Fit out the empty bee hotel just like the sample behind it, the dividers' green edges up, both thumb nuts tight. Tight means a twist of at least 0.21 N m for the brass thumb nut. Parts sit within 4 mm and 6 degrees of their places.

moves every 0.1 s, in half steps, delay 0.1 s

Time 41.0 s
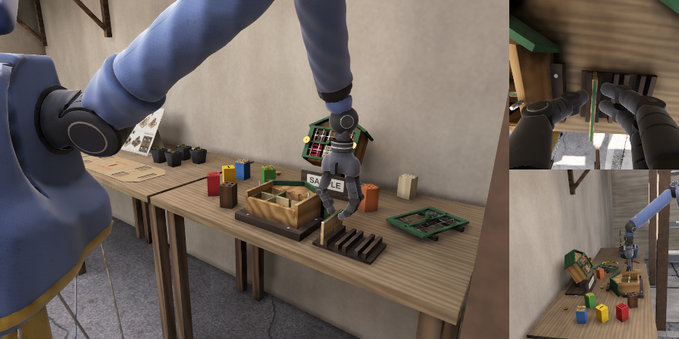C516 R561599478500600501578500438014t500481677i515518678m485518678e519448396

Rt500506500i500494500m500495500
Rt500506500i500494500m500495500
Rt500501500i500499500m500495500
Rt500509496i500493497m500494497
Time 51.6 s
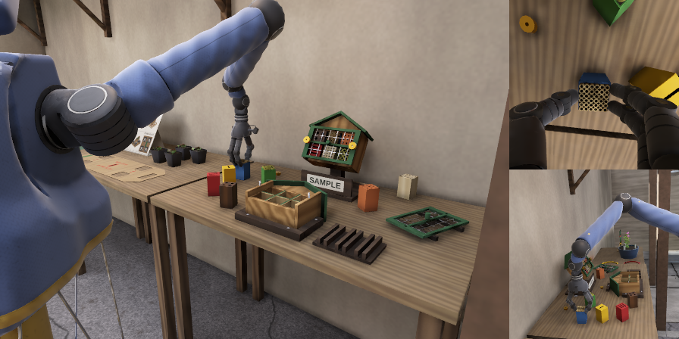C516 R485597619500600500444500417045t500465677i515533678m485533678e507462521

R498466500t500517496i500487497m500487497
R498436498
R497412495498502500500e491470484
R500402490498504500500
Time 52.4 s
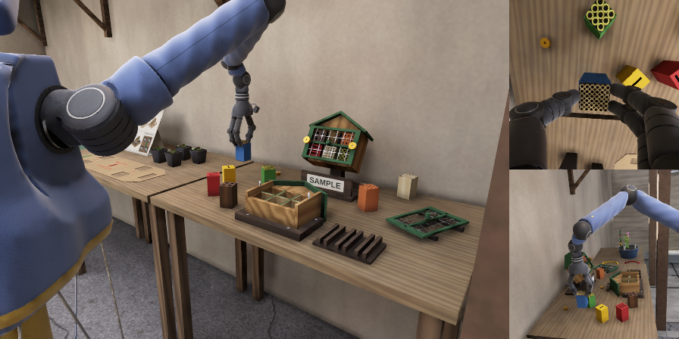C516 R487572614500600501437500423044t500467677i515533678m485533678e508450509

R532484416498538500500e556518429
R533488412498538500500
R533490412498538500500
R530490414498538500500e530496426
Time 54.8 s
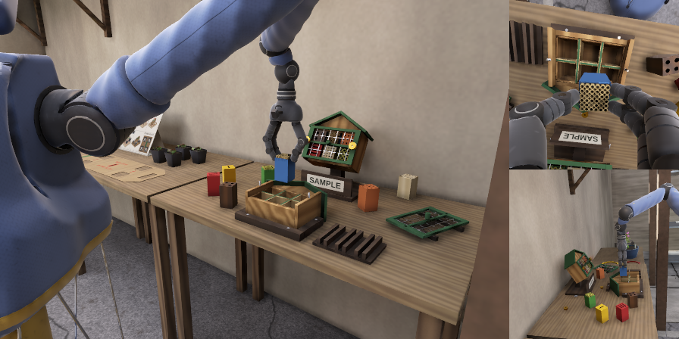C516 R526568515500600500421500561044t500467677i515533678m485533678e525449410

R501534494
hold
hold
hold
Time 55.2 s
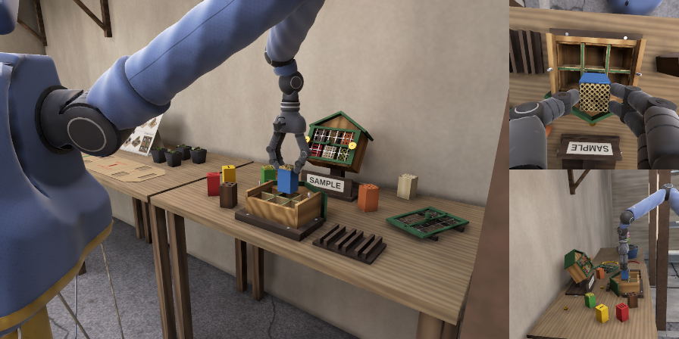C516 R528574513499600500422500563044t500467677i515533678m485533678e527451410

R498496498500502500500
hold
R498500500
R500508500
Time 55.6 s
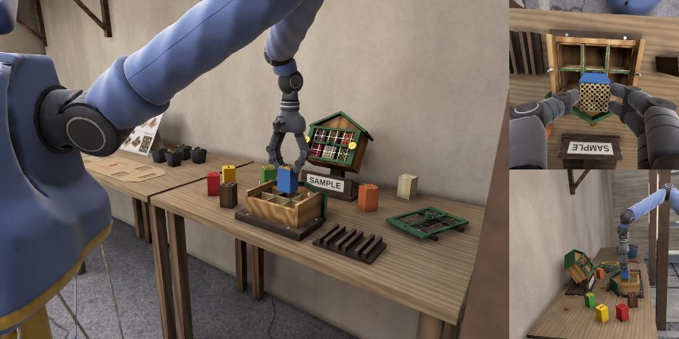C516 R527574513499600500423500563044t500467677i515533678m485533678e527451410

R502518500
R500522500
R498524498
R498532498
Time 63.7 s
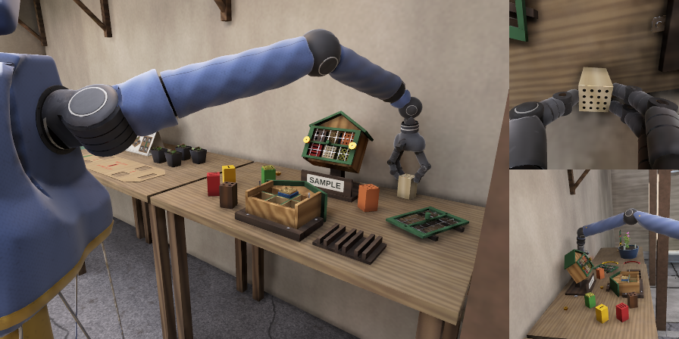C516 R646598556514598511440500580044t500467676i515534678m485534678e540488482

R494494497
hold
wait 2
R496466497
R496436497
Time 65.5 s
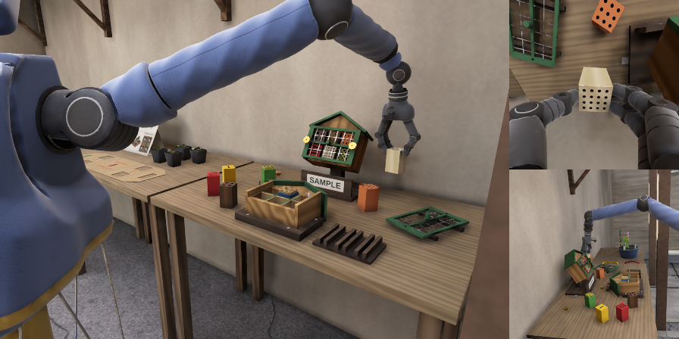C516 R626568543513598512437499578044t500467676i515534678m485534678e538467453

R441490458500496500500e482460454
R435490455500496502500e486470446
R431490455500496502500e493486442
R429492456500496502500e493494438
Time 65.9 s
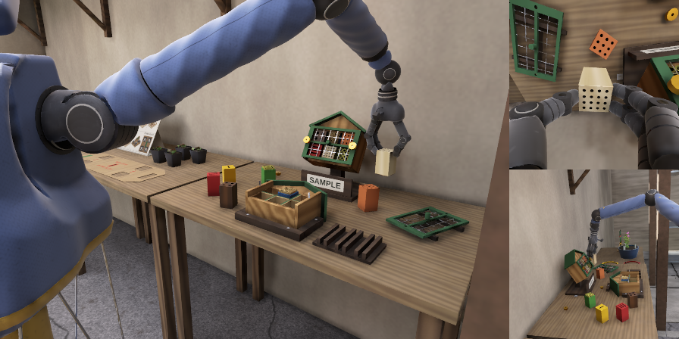C516 R613567534513598512435499576044t500467676i515534678m485534678e535459439

R429494456500496502500e491494439
R421492455500496502500
R411490453500494502500
R405490454500494502500
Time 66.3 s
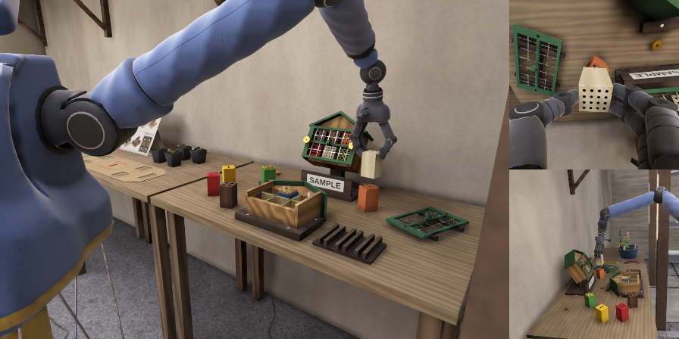C516 R597566525513598513432499574044t500467676i515534678m485534678e531455422

R401492455500494502500
R402492459500494502500
R399494463499494504500e477488449
R397494464499494504500e476486453
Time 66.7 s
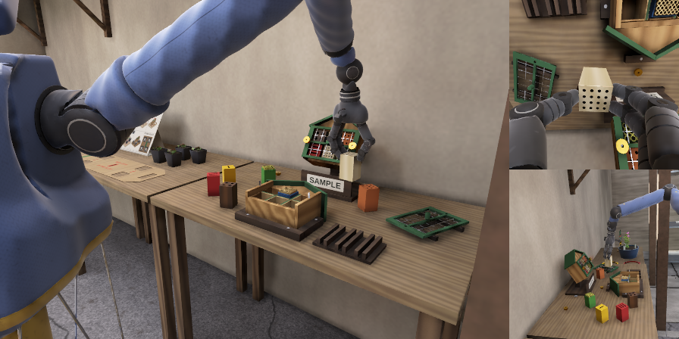C516 R576565515512598514429499571044t500467676i515534678m485534678e526452406

R398494469500494502500e478490455
R397494473500494502500e479492459
R395496474500494502500
R395496476500494502500
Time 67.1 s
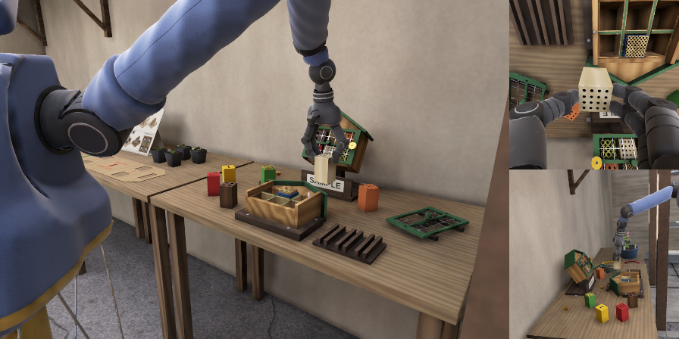C516 R554565509511598514426499568044t500467676i515534678m485534678e519448395

R397496477499494504500t500516496m500487497
R395496476499494504500
R397498477500494502500
R408510481
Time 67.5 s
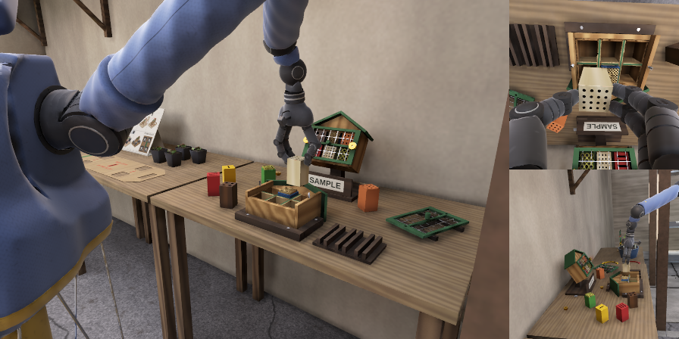C516 R531565504510598515424498564044t500467677i515534678m485534678e515447388

R426526484502496502500
R455538492
R480538496
R494526499
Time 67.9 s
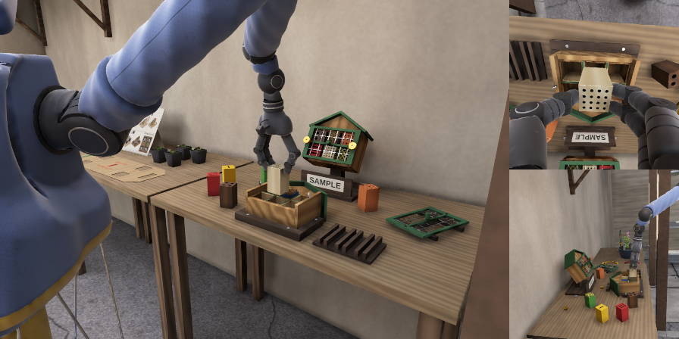C516 R518572501510598516422497563044t500467677i515534678m485534678e515449385

hold
hold
hold
hold
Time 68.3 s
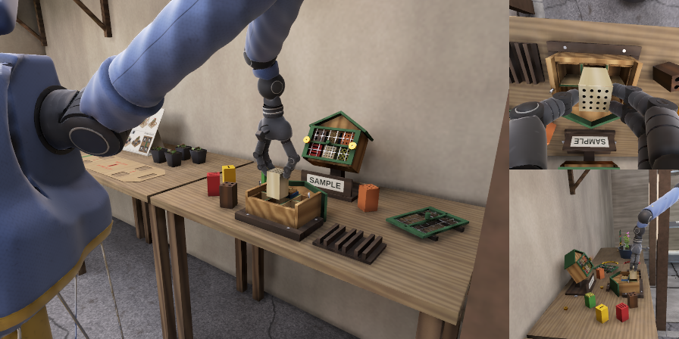C516 R518574501509598516422497563044t500467677i515534678m485534678e516451385

hold
R500498502
R500498502
hold
hold
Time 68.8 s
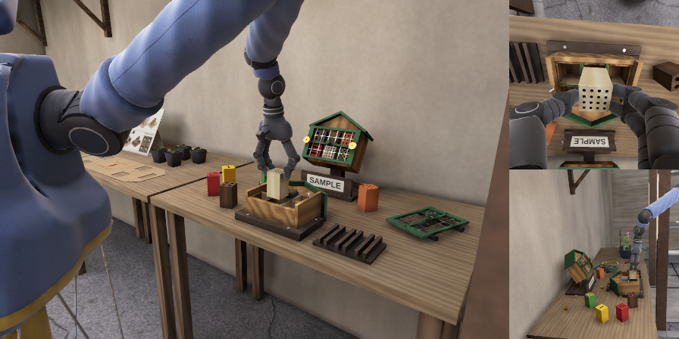C516 R518575501509598516422497563044t500467677i515534678m485534678e517451386

R496506499
R496516497498498498500
R498522498
R498524500
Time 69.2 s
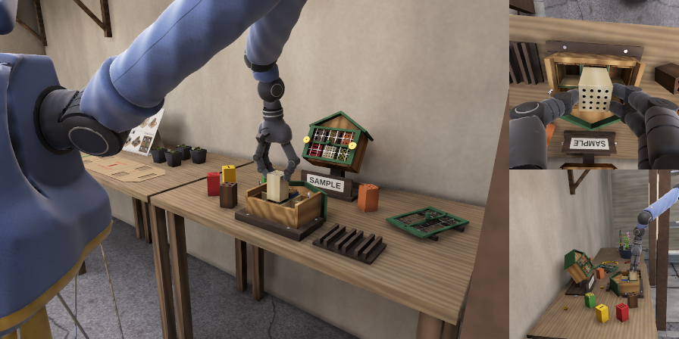C516 R518577501510598515422498562044t500467677i515534678m485534678e518451387

R496532499
R498540500
R498546500
R498546498
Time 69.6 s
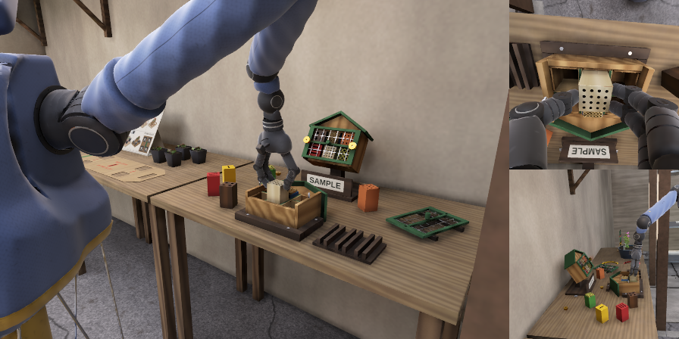C516 R518586501509598515422498562044t500467677i515534678m485534678e521455389

R498536498
R496524499
R496510499
hold
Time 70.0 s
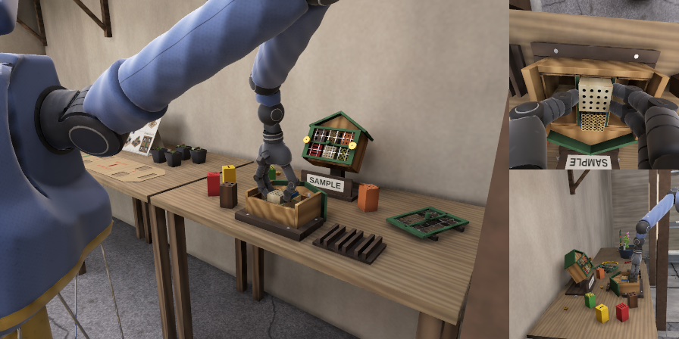C516 R518594501509598515422498562044t500467677i515533678m485534678e525459392

R498498498
hold
Rt500512497i500490498m500491498
R498500500t500504499i500497499m500497499
R498502500t500499500i500501500m500501500
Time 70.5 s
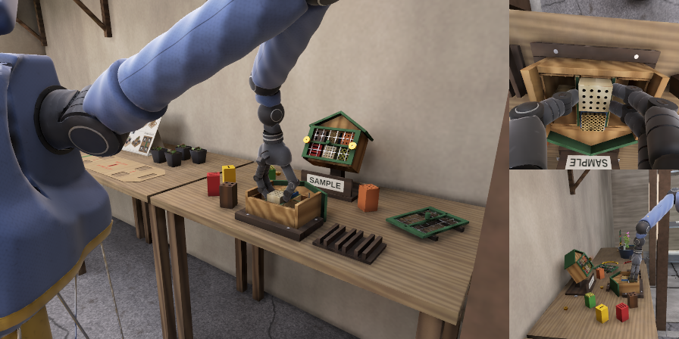C516 R518593501509598515422498562044t500467677i515534678m485534678e525460392

Rt500498500i500502500m500502500
R498498500t500497500i500503501m500503500
R500472500t500497500i500505501m500504500
R504444501501498496500t500495500i500506501m500504500
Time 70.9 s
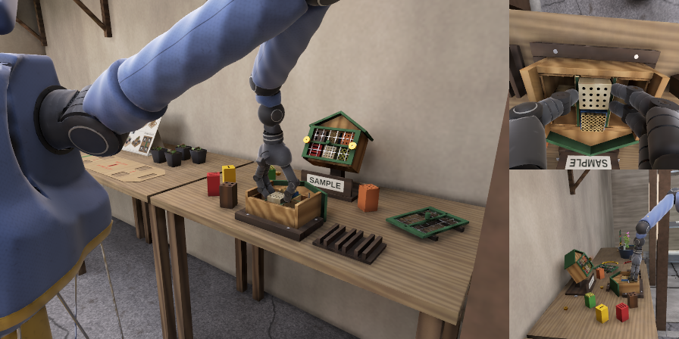C516 R518594501509598515422498562049t500464677i515535677m485536678e526460392

R523432508502492490500t500495500i500504500e472464487
R544438516501486482500e480470498
R565462522500480476500
R576488526499476471500
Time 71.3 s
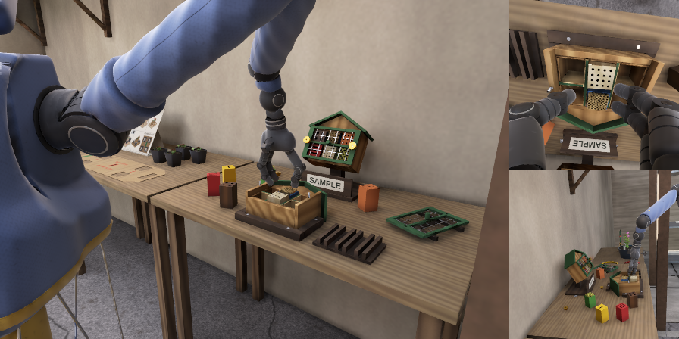C516 R524581503515597517418503557059t500459677i515540678m485540678e520453390

R582498528499476471500
R582500528497476471500i500499500
R588498531495474473500
R594498532492472478500
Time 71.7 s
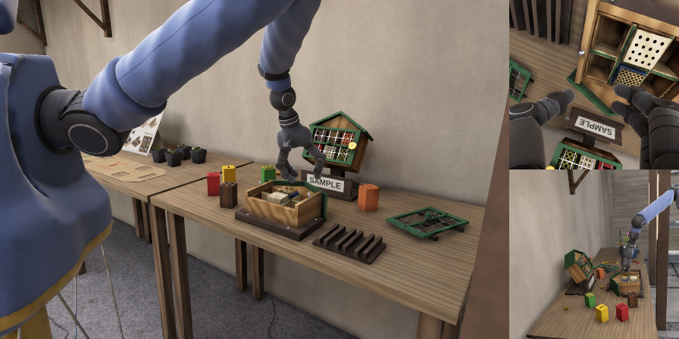C516 R545580510533592520411523539059t500458677i515540678m485540678e524454396

R600498533486472485500
R600498533483472495500
R598498532483472505500
R592500531482472511500
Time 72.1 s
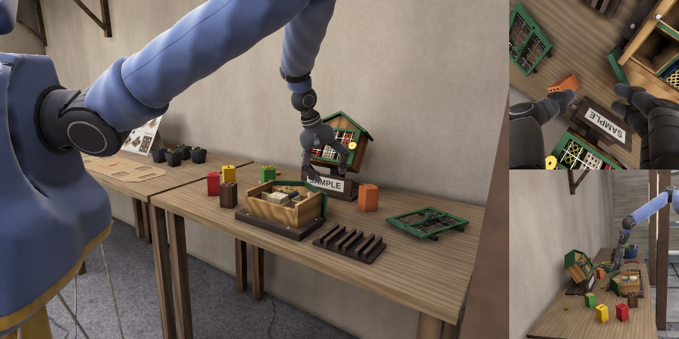C516 R564580516536592517407533519059t500458677i515540678m485540678e527456402

R586498528481474517500
R576498526482478519500
R563496522487482518500e531534563
R552496518489484516500e527536560
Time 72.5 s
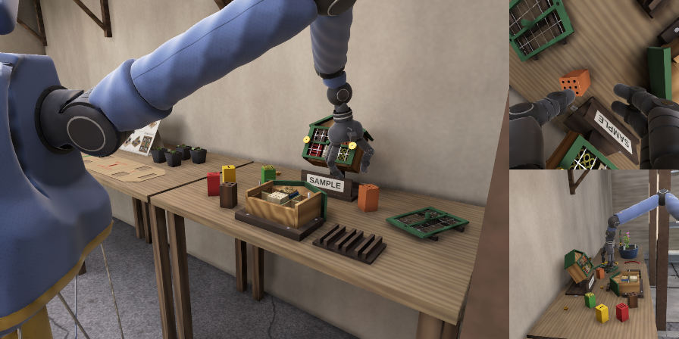C516 R583581523521597510402521497059t500458677i515540678m485540678e533461415

R548498513489484514500
R544504514491486515500
R538506515494488513500e523534563
R536510513494488511500e525546560
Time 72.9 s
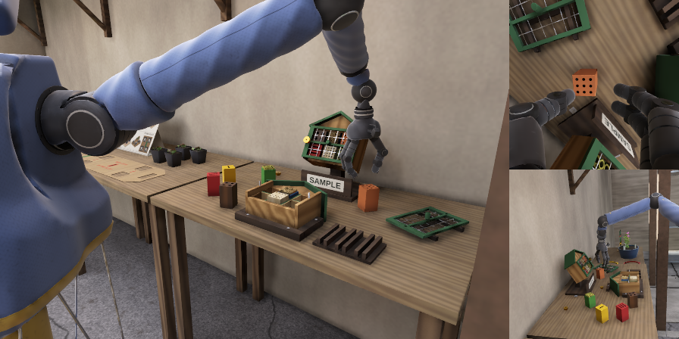C516 R594582526507600504402508484059t500458677i515540678m485540678e538465429

R529520507495492507500e518536554
R514534503497496504500e506514542
R502528498e501502527
hold
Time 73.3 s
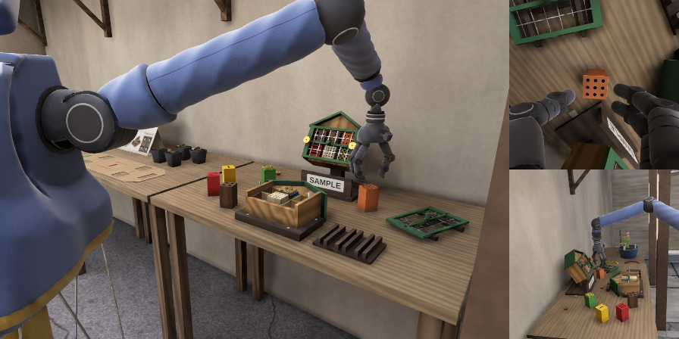C516 R600587528500600500403500478059t500458677i515540678m485540678e541471439

hold
hold
R496502499
R494516497
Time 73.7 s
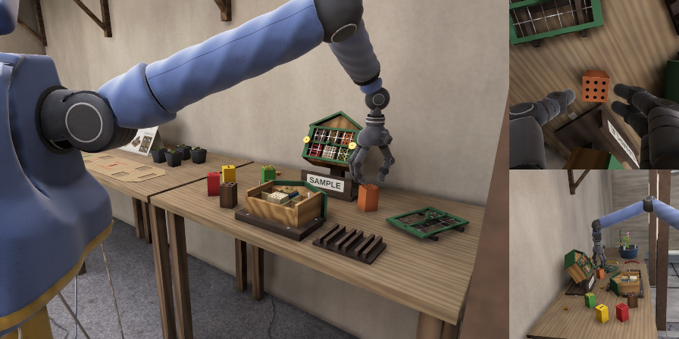C516 R600589528500600500403500477059t500458677i515540678m485540678e540470439

R495530495
R495534495
R496526497t500505500i500496500m500496500
R496514499500500500500i500495500
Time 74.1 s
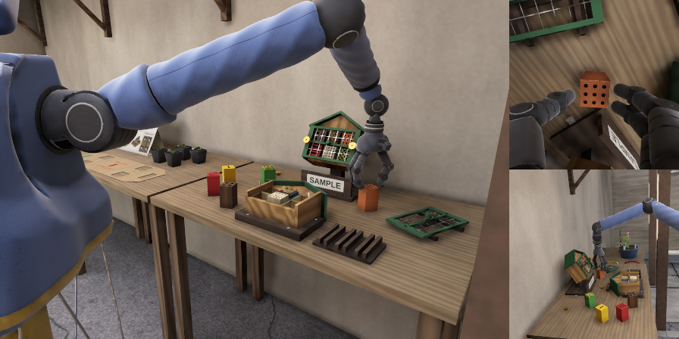C516 R600595528500600500403500477059t500458677i515540678m485540678e542473439

R496506499t500505500i500495500m500495500
Rt500506500i500495500m500495500
Rt500506500i500495500m500495500
Rt500501500i500499500m500495500
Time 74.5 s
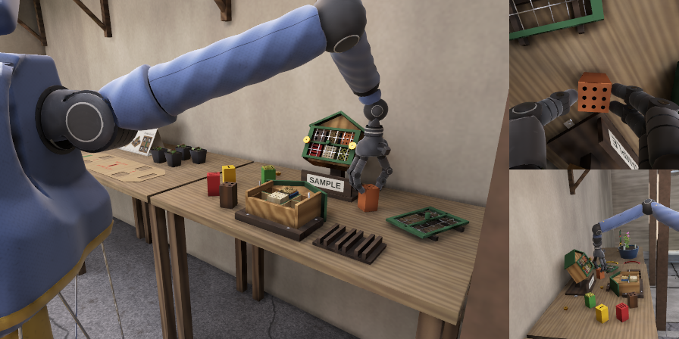C516 R599597528500600500403500477048t500464677i515535678m485535678e542475439

Rt500506498i500496499m500497499
Rt500512496i500491497m500492498
Rt500517495i500487497m500489497
hold
Rt500516495i500487497m500488497
R496494497
R494492497
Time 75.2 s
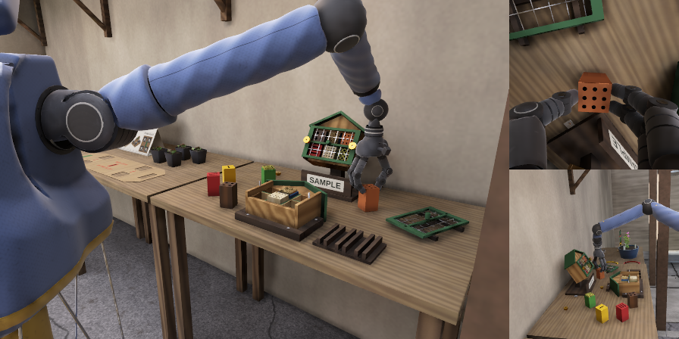C516 R600598528500600500403500477044t500466676i515533678m485533678e542475439

hold
hold
hold
R498464498
R496432497
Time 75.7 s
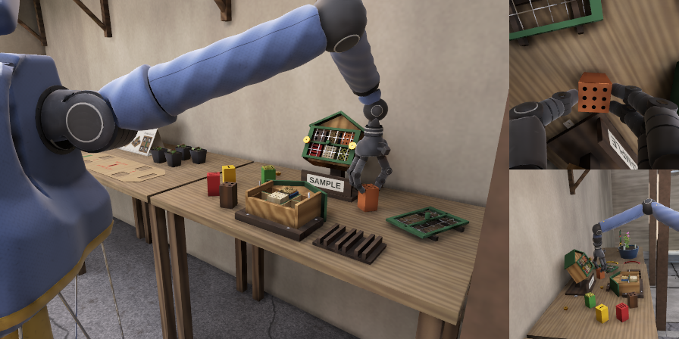C516 R599597528500600500403500477044t500466676i515533678m485533678e542473439

R494406499
R489396496500498500500
R472400489500490500500
R449414478500484500500e460426486
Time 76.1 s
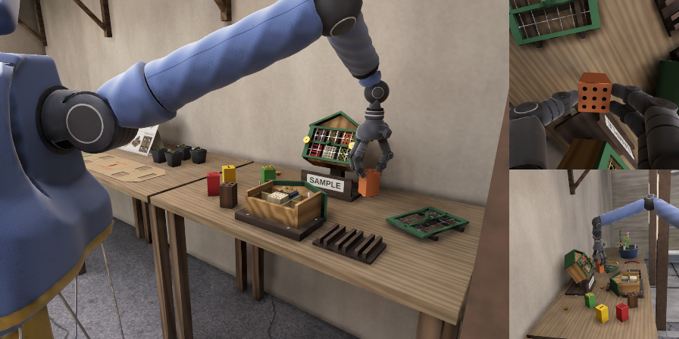C516 R599580528500600500403500477044t500466676i515533678m485533678e538465438

R425436468500476502500e456426472
R404456460498470502500e466448453
R396476458500468502500e475470440
R394484458500468502500
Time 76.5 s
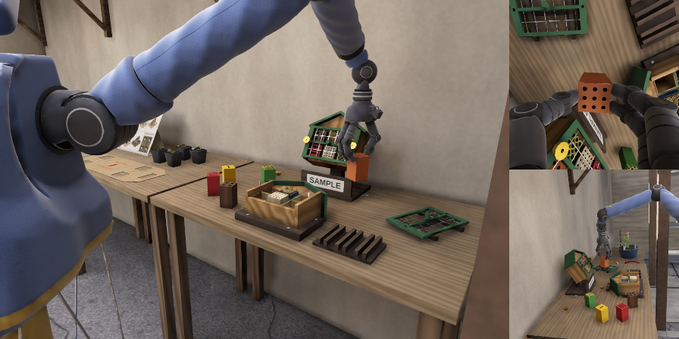C516 R584567522501600500408501461044t500466676i515533678m485533678e529450428

R396488456500466502500
R394490458498466502500
R392492457498466502500
R392498457500466502500
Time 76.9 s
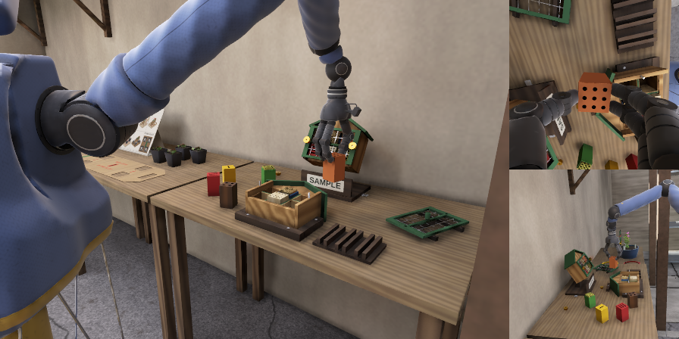C516 R558565512501600500423501437044t500467676i515533678m485533678e520442411

R407510462499470504500e499516453
R424526470499476504500e512528468
R454540483500486502500
R479542492
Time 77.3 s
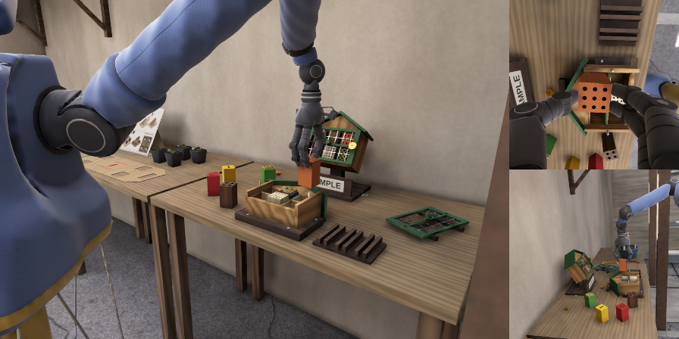C516 R542568505501600500436500423044t500467676i515533678m485533678e519444403

R494524499
R496504499
hold
hold
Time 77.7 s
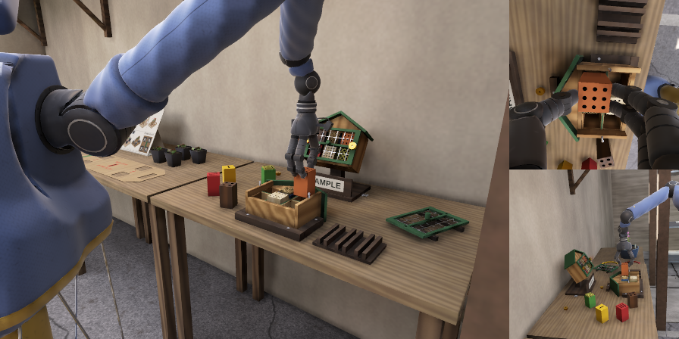C516 R539574504500600500437500422044t500467676i515533678m485533678e522447403

R498504498498498500500
R498516500
R498522500
R496522497
